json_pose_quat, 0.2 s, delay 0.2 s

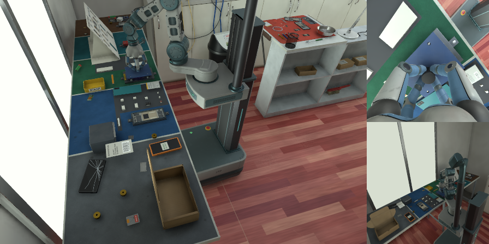R 427 -224 66, 0 0 -100, 5 100 0, 19, tips 0 -18 157, 20 0 157, 0 20 157, -18 0 157. Base. Camera 588 1128 933, -23 -66 -71, -95 33 0
{"arm": {"position": [0.427, -0.224, 0.066], "rotation": [0.002, -0.027, -1.000, -0.001], "gripper": 0.019, "thumb": [0.000, -0.018, 0.157], "index": [0.020, 0.000, 0.157], "middle": [0.000, 0.020, 0.157], "ring": [-0.018, 0.000, 0.157]}, "base": [0.000, 0.000, 0.000]}

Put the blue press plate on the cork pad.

{"arm": {"position": [0.427, -0.224, 0.057], "gripper": 0.004, "thumb": [0.000, 0.006, 0.144], "index": [-0.014, 0.000, 0.135], "middle": [0.002, -0.014, 0.134], "ring": [0.014, 0.000, 0.135]}}
